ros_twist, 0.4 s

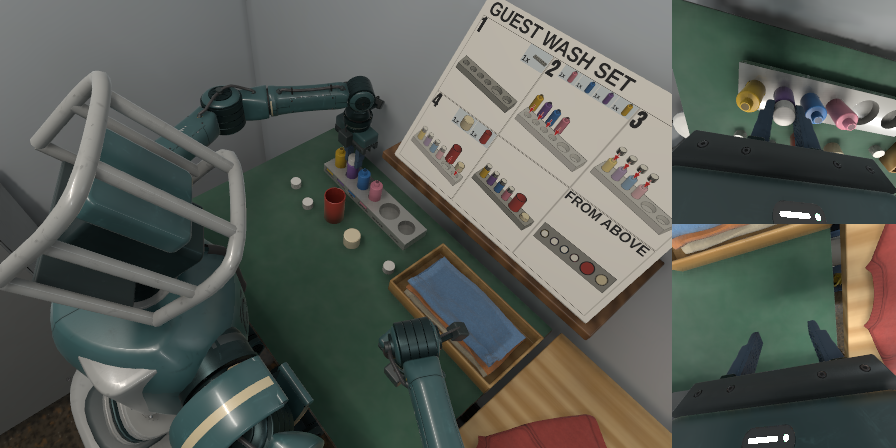R 328 -274 122, 17 0 -99, 0 -100 0, 64. L 607 223 86, 0 0 -100, 0 -100 0, 27. Base. Camera 41 -383 939, 38 45 -81, 79 -61 4

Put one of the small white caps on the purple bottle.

right_twist: {linear: {x: 0.000, y: 0.000, z: 0.000}, angular: {x: 0.00, y: 0.00, z: 0.00}}
right_gripper: {position: 0.064}
left_twist: {linear: {x: 0.000, y: 0.001, z: 0.010}, angular: {x: 0.00, y: 0.00, z: 0.00}}
left_gripper: {position: 0.000}
cmd_vel: {linear: {x: 0.000, y: 0.000}, angular: {z: 0.000}}
